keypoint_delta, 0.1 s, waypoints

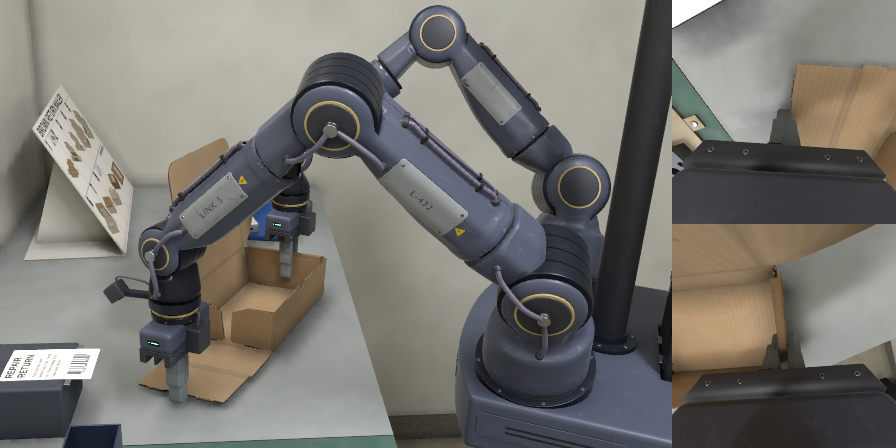R -65 587 1295, -1 100 0, 34 0 94, 9. L -198 618 930, 0 100 -1, 32 1 95, 0. Base. Camera 632, 1 36 93, 100 -4 0

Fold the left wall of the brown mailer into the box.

R501502499503501508497501491 L501485505502500507499500498 B500500500
